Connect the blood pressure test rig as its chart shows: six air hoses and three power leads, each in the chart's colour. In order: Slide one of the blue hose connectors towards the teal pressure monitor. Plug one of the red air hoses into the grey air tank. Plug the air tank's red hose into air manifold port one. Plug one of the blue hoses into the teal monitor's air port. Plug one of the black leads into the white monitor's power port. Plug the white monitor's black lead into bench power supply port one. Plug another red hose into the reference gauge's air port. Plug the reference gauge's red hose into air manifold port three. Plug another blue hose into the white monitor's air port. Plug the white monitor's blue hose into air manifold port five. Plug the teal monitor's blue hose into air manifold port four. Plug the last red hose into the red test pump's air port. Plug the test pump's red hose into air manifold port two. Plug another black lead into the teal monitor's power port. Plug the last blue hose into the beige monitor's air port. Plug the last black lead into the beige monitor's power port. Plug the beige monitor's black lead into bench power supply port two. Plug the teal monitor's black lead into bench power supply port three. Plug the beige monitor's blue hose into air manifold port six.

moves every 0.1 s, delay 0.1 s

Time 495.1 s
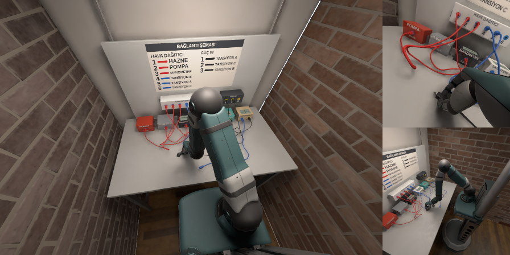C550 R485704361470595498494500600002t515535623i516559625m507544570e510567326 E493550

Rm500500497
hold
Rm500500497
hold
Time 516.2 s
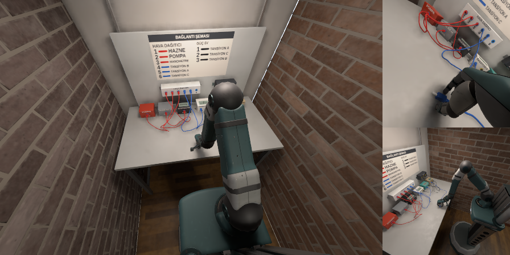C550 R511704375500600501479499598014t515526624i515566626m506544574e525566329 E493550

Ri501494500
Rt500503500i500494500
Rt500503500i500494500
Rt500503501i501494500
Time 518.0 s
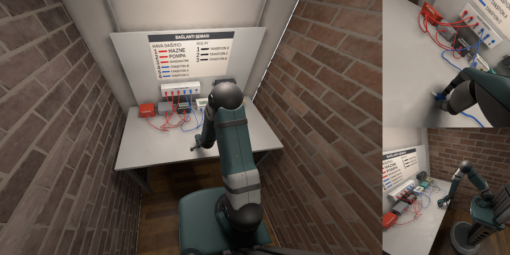C550 R511704375500600501479499598003t516532624i516556626m507544566e525566329 E493550

Rm500500497
hold
hold
R501501499501506504500
R502501499503513510500
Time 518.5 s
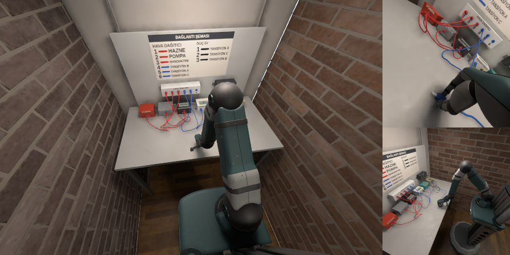C550 R511704375498600501482498598003t516532624i516556626m507544563e525566330 E493550

R503501499505519515500
R504502498506522519500
R504503498506523521500
R504504498506523523500
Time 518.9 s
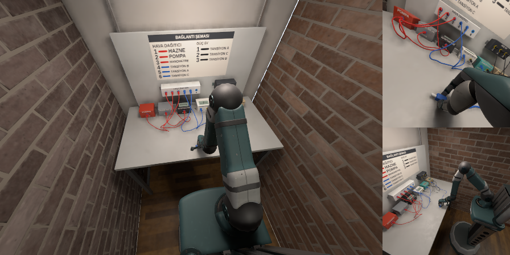C550 R512704375474596513513490599003t514532624i516556626m507544563e526570333 E493550

R503505497506522524500
R503506497506521524500
R503506498506520525500
R503507498506518524500
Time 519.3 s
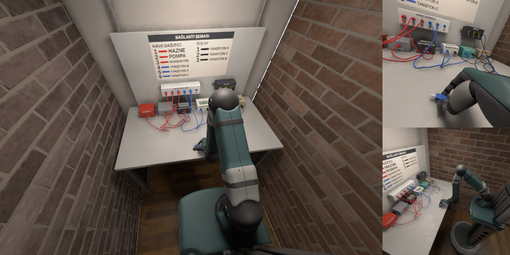C550 R512704375449580532546493589002t515533624i516557626m507544563e527578339 E493550

R503506498505513520500
R502504499504509514500
R502503500502505507500
hold
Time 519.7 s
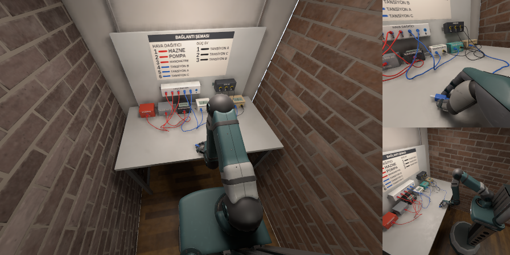C550 R512705374439566544559500581003t516532624i516556626m507544563e526586343 E493550

hold
hold
R500501500500500500500
hold
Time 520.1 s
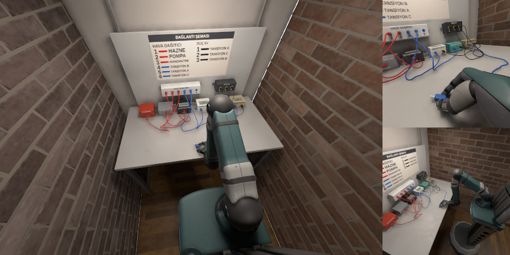C550 R512705374439566545559500581003t516532624i516556626m507544563e527586343 E493550

hold
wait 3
R500490503
R499477507
R498461513499500500500
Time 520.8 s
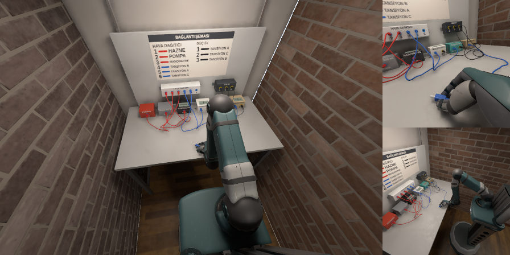C550 R512702375439566544559500581003t516532624i516556626m507544563e527581340 E493550

R496450516498500500500
R495443517497499500500
R496441515497499499500
R497444511497499499500
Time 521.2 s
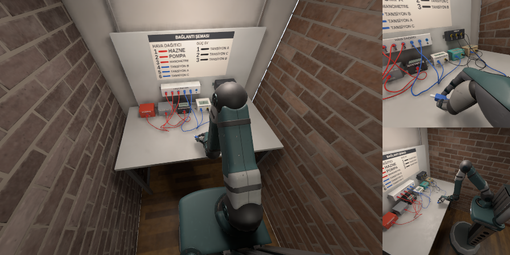C550 R511681382439567542559502581003t516532624i516556626m507544563e530557321 E493550

R497451506
R498464503498500500500
R499476501
R499488501
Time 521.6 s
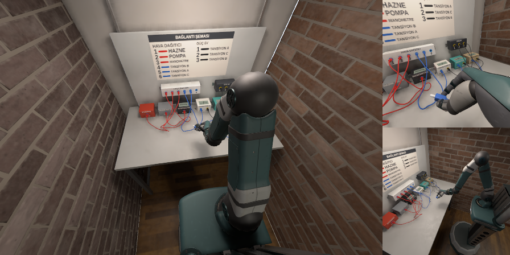C550 R510662384439569540558504581003t516532624i516556626m507544563e532545304 E493550

hold
hold
hold
hold
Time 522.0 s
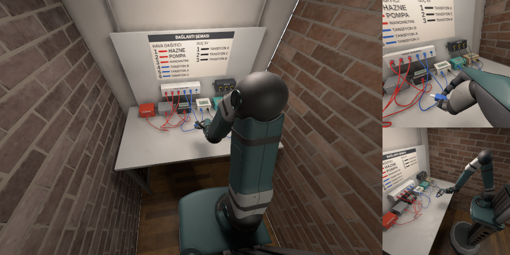C550 R509660384439569540558505581003t516532624i516556626m507544563e532545303 E493550

hold
hold
B504500500
B514500500
B529500500
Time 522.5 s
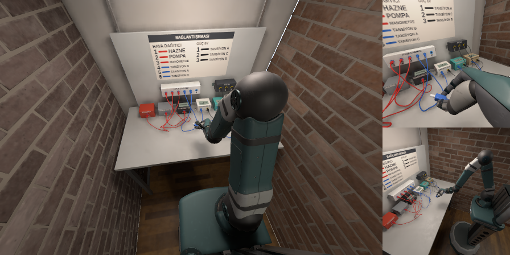C550 R509660385439569540558504581003t516532624i516556626m507544563e532545304 E493550

B543500500
B553500500
B558500501
B557500501
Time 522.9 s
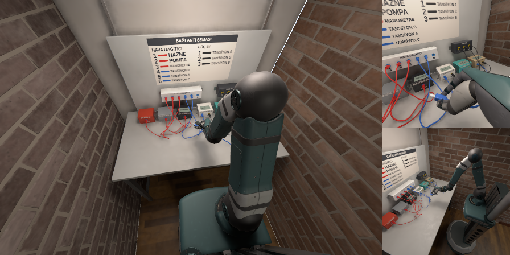C550 R509660384439569540558505581003t516532624i516556626m507544563e532545303 E493550

B551500500
B541500500
B527500500
B512500500
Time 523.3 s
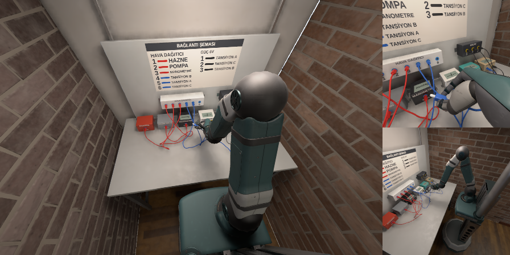C550 R509661384439569539558505581003t516532624i516556626m507544563e532545302 E493550

hold
hold
hold
hold
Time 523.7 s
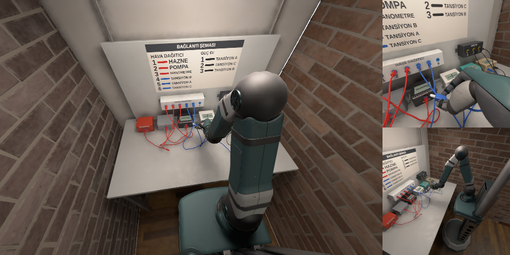C550 R509660384439569540558505581003t516532624i516556626m507544563e532545303 E493550

hold
hold
hold
hold
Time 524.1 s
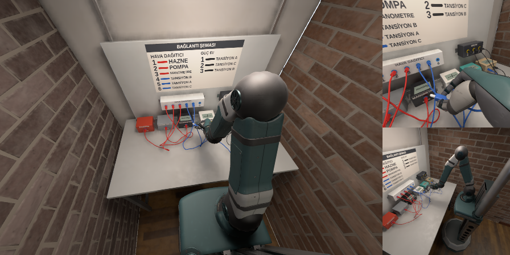C550 R509660384439569540558505581003t516532624i516556626m507544563e532545303 E493550

hold
hold
hold
R502500500497503503500t501517495i503483493m500501500
R505500500494506506500t502521493i504478491
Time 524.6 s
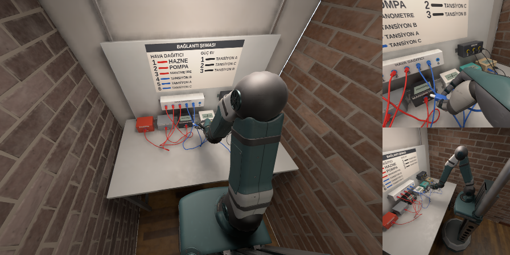C550 R510661384439569539559507580003t516532624i516556626m507544563e532545303 E493550

R507499501491510509500t502521492
R509498502488513512500t502522492i504478490
R512498505485517514500
R514497508483521516500
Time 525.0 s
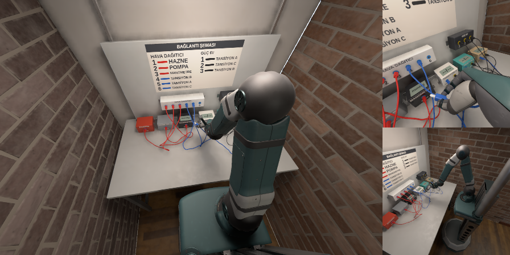C550 R513660385435564540570531564002t515533624i517555626m507545563e534543300 E493550

R515495514481525517500
R515494521480527517500
R513493532481528515500
R511493543482526513500
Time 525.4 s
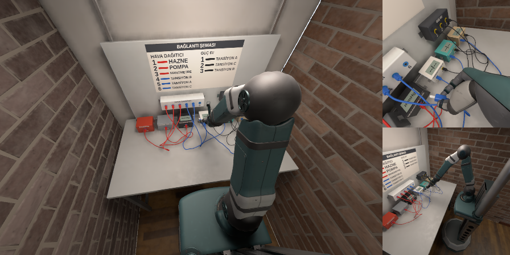C550 R518657395437560548576562522002t514533624i517555626m507545563e535544301 E493550

R507495551486520509500
R503498553491514505500
R499501546495508503500
R498503537t505522492
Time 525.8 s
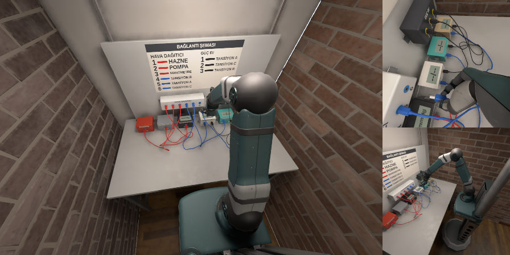C550 R520656416442563552571570495002t514533624i517555626m507545563e534552315 E493550

R498503525
R498503516
R499501508
hold
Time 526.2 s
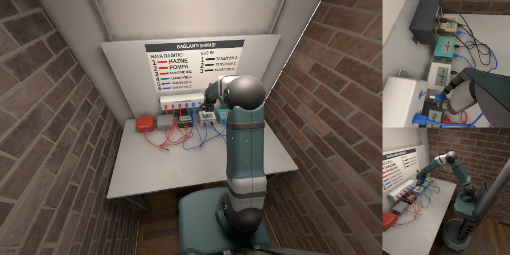C550 R519658424442563552571570494002t515533624i517555626m507545563e534557321 E493550

hold
hold
hold
hold
R499501503t506522492i503479491
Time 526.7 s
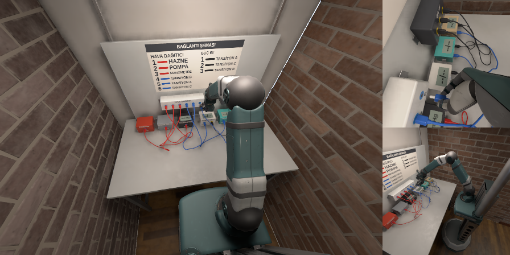C550 R519658424442562553571570495002t515533624i517555626m507545563e534557321 E493550

R498502505
R498503508
R498503509
R498501508
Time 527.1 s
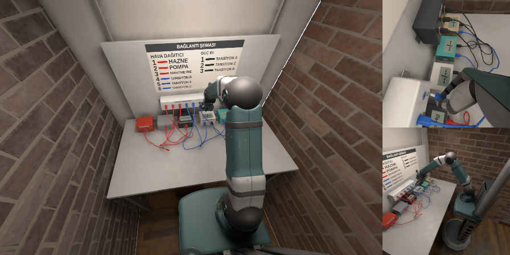C550 R518659427442562553571570495002t518533624i516556626m507545563e533559324 E493550

R499499508
R500499506
R500500504t501522492
R499500502499500500500
